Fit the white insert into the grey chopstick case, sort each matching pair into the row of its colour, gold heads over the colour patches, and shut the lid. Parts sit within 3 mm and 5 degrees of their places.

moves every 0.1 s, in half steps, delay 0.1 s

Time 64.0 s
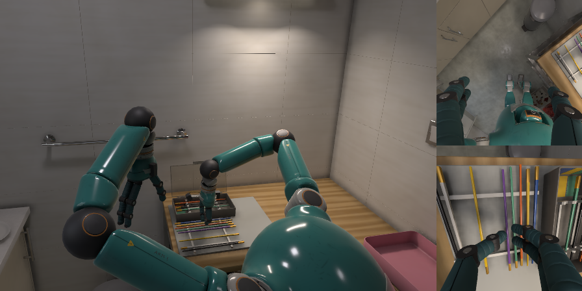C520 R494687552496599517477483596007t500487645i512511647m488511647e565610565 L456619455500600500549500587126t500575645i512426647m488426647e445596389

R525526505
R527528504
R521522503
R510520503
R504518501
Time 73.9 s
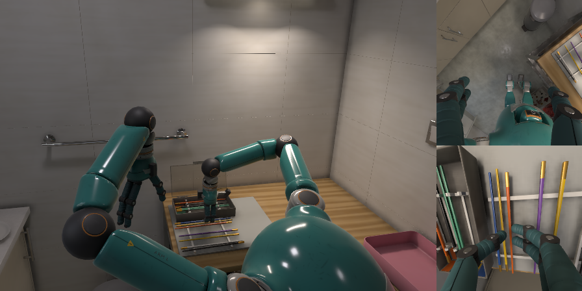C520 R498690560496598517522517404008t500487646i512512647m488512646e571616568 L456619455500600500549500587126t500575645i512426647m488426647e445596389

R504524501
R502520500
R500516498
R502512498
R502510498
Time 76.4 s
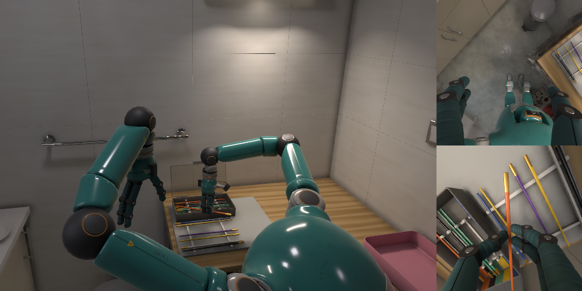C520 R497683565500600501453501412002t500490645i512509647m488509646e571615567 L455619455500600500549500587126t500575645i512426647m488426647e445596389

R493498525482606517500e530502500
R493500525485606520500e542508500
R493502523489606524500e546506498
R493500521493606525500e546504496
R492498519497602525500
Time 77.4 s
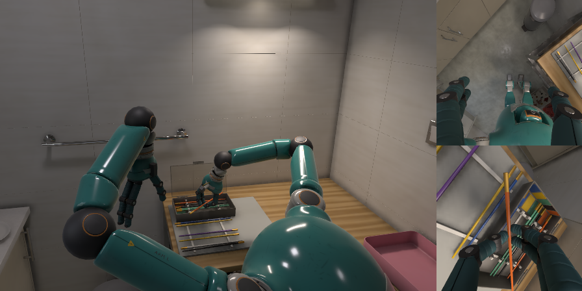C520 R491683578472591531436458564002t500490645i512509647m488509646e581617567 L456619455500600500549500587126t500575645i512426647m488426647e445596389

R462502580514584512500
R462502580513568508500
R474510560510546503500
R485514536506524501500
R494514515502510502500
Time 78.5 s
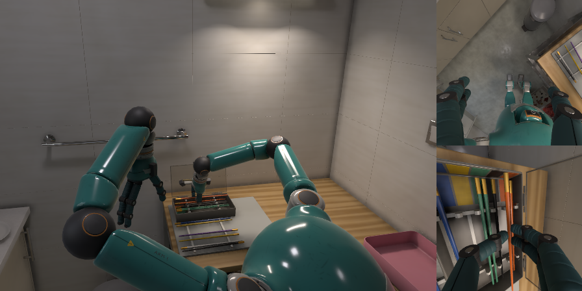C520 R483686596488585552480447582002t500490645i512509647m488509646e562617567 L456619455500600500549500587126t500575645i512426647m488426647e445596389

R492522533
R494528529
R496526515
R499516504t500505498m500495498
hold
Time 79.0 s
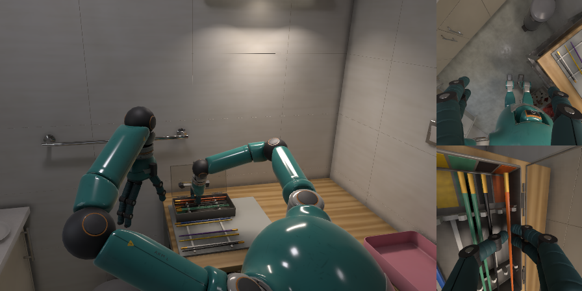C520 R481692602488585552480447582002t500490645i512509647m488509646e559619568 L456619455500600500549500587126t500575645i512426647m488426647e445596389

hold
Rt500504499i500496499m500496499
Rt500501500i500499500m500499500
Rt500499500i500501500m500501500
Rt500498500i500502500m500502500
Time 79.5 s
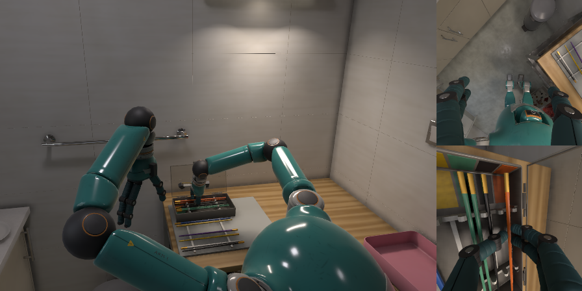C520 R481692602488585552480447582004t500489646i512510647m488510647e559619568 L456619455500600500549500587126t500575645i512426647m488426647e445596389

hold
hold
R500498500
R500482500
R501464494498500500500
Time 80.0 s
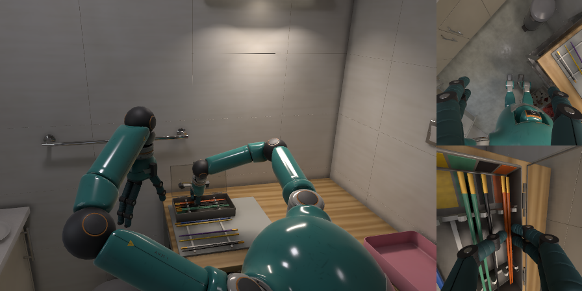C520 R481690602488585552480447582006t500488646i512512647m488511647e560619568 L456619455500600500549500587126t500575645i512426647m488426647e445596389

R509458464492500499500t500499500
R517462435485500496500e520476495
R524478410479500495500e520478495
R526492396475500493500e518486498
R526500396475500493500e514490498
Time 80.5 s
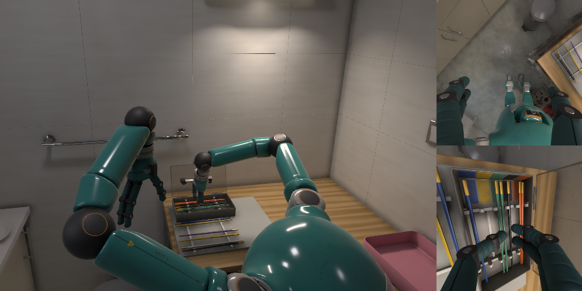C520 R487683580491593537478462590007t500487646i512512647m488511647e565614567 L456619455500600500549500587126t500575645i512426647m488426647e445596389

R525500402475500495500
R522508420479500495500
R516514441485500496500
R509520464492500497500
R502520486
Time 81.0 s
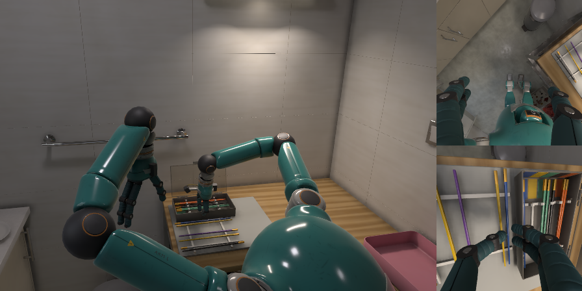C520 R491685564494597525477475594007t500487646i512512647m488511647e566614567 L456619455500600500549500587126t500575645i512426647m488426647e445596389

R499514496498500500500
R500506500
hold
hold
hold
R485514496494500499500
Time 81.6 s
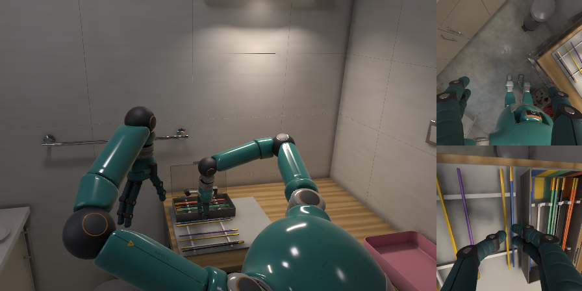C520 R491687564494597524477476594007t500487646i512512647m488511647e566614567 L456619455500600500549500587126t500575645i512426647m488426647e445596389

R475528493488500498500
R477532495490498497500
R487528496494498499500
R496522499
R498518500
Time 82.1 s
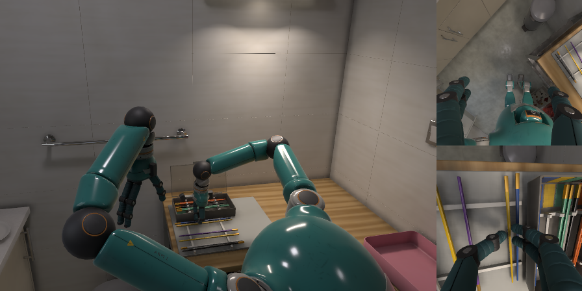C520 R487694562496599517476483596007t500487646i512512647m488511647e560617567 L456619455500600500549500587126t500575645i512426647m488426647e445596389

R500514498
R501510496
R501506496
R501504496
hold
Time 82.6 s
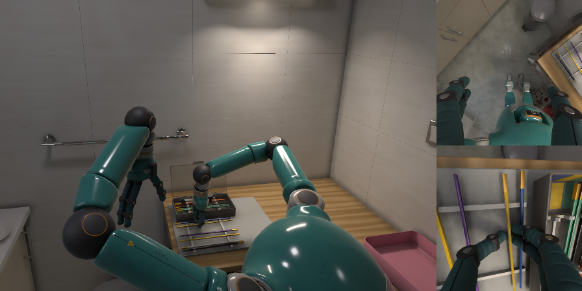C520 R487697562495598517476483595007t500487646i512512647m488511647e560618567 L456619455500600500549500587126t500575645i512426647m488426647e445596389

R500502498
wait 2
Rt500504500i500495500m500496500
Rt500505500i500494500m500495500
Rt500505500i500494500m500495500
Rt500502499i500498499m500498499
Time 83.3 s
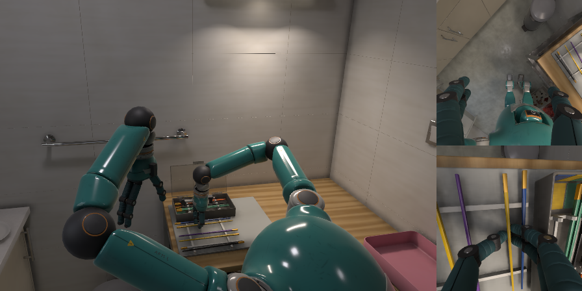C520 R487697561495598517476483595003t500489646i512509648m488509647e560618567 L456619455500600500549500587126t500575645i512426647m488426647e445596389

Rt500505497i500495497m500496498
Rt500506497
R500498502t500507497i500494498m500495498
R500480500
R501458504e507480495
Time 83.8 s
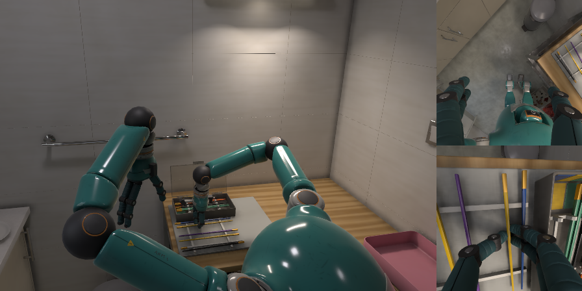C520 R487697561496598517476483595002t500489646i512508647m488509647e560617567 L456619455500600500549500587126t500575645i512426647m488426647e445596389

R500438516
R499428536502500500500
R497452569504500499500
R494482594504502501500
R496502591504502499500
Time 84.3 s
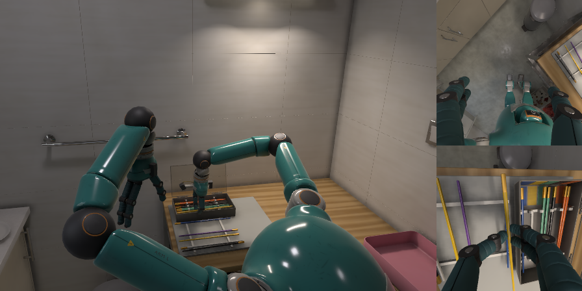C520 R487683572495598518476481595002t500489646i512508647m488509647e563614567 L456619454500600500549500587126t500575645i512426647m488426647e445596389

R496506573504500499500
R498510543
R499514520502500502500
R499512506
R500506502
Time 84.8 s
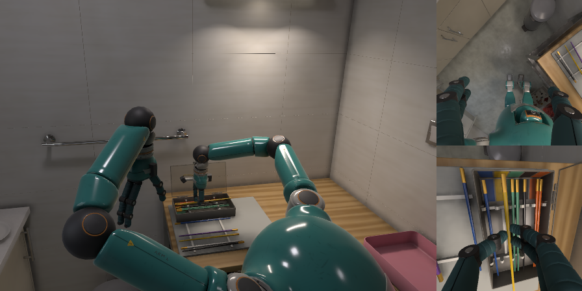C520 R486685585495598520476479595002t500489646i512508647m488509647e562617567 L456619455500600500549500587126t500575645i512426647m488426647e445596389

hold
hold
R500500500
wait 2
R498518500500502500500
R496534499500504500500e492502499
R496536499500504500500
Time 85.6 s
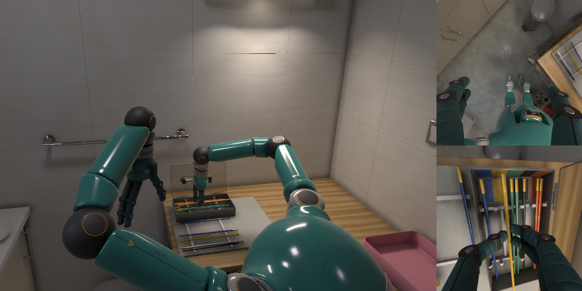C520 R486688586495598520478479595002t500489646i512508647m488509647e561617567 L456619455500600500549500587126t500575645i512426647m488426647e445596389

R498526498
R500516500
hold
hold
hold
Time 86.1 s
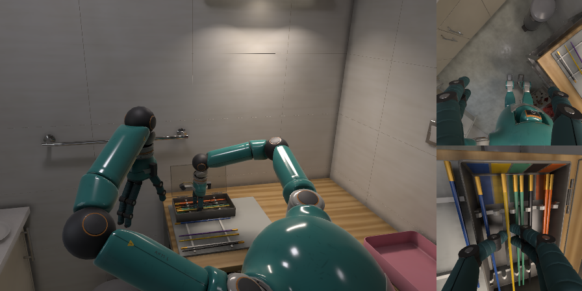C520 R485693585495598520479479595002t500489646i512508647m488509647e560618567 L456619455500600500549500587126t500575645i512426647m488426647e445596389

Rt500503499i500497499m500498499
Rt500501500i500499500m500499500
Rt500498500i500502500m500502500
Rt500497500i500503500m500503500
hold
Ri500503500
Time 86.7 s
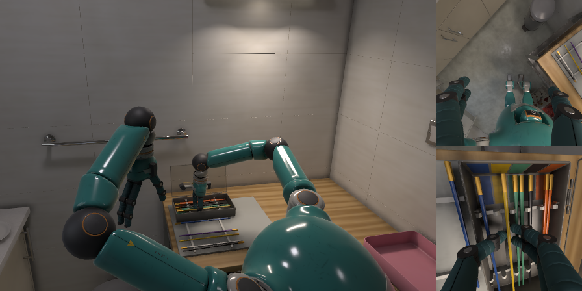C520 R485693585495598520479479595007t500486646i512511648m488511647e560618567 L456619455500600500549500587126t500575645i512426647m488426647e445596389

Rt500501500
Ri500501499
R500488500
R502468500
R506454481498500500500
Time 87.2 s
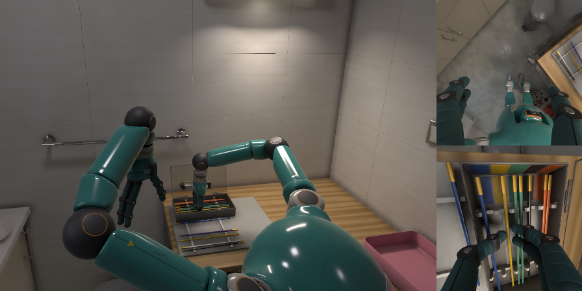C520 R486690586495598520479479595007t500487646i512512647m488512647e561617567 L456619455500600500549500587126t500575645i512426647m488426647e445596389

R513454446494500499500
R522466412490498497500
R527484389488498498500
R530498381487498496500e514486496
R530500379487498496500
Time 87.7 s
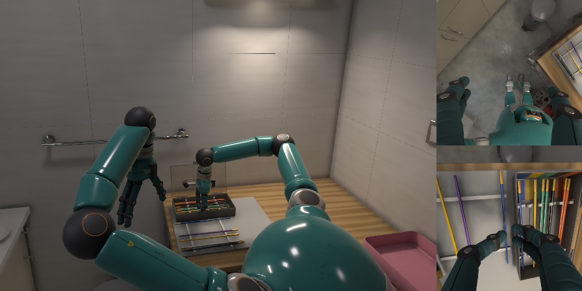C520 R492683559497599511477488597007t500487646i512512647m488512647e566614567 L456619455500600500549500587126t500575645i512426647m488426647e445596389

R528500379485498496500
R529500383485498496500
R527504398487498496500
R521510416490500497500
R514516442492500499500
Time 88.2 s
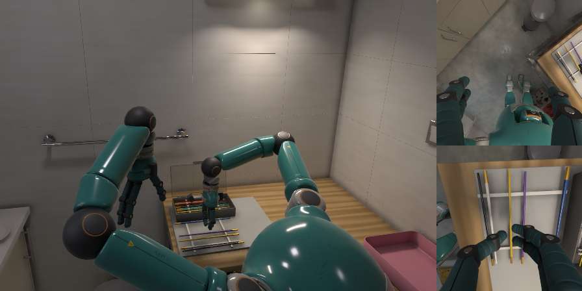C520 R499684534499600502476498597007t500487646i512512647m488512647e565612566 L456619455500600500549500587126t500575645i512426647m488426647e445596389

R506520471
R501518490
R500512498
hold
hold
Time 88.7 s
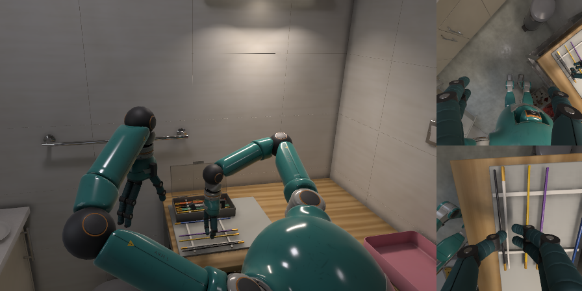C520 R500687529500600500476500597007t500487646i512512647m488512647e563613566 L456619455500600500549500587126t500575645i512426647m488426647e445596389

R500500502
hold
hold
hold
R492514497e488496498
R483526496
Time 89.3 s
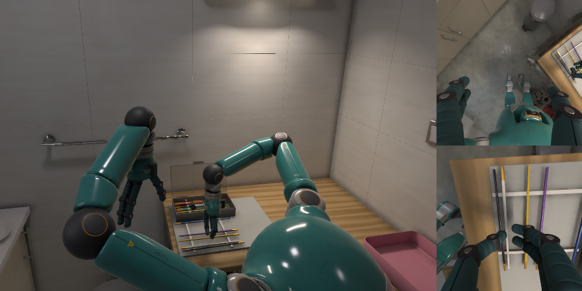C520 R499688529500600500476500597007t500487646i512512647m488512647e562613566 L456619455500600500549500587126t500575645i512426647m488426647e445596389

R483526496500502498500
R488522498
R494520499
R498518500
R500512500
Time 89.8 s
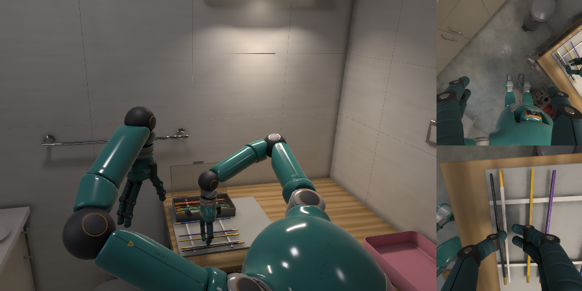C520 R496694529501600500477500597007t500487646i512512647m488512647e558614566 L456619455500600500549500587126t500575645i512426647m488426647e445596389

R500508500
R499506504
R497504510t500499500
R498502512
R499502510t500499500
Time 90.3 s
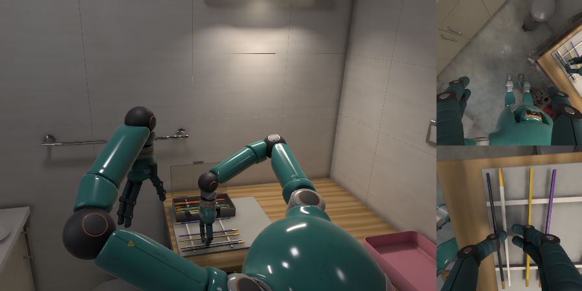C520 R496695530500600500477500597008t500487646i512512647m488512647e558615566 L456619455500600500549500587126t500575645i512426647m488426647e445596389

R501498506
R500496502
R501498496
R501502492
R501506494
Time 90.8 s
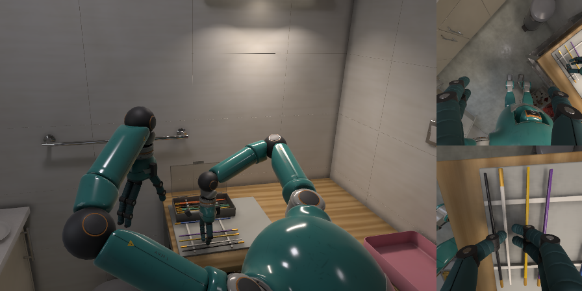C520 R496695530500600500477500597008t500487645i512512647m488512647e558615566 L456619455500600500549500587126t500575645i512426647m488426647e445596389

R500508498
R500510502
R499510504
R499506506
R499498506
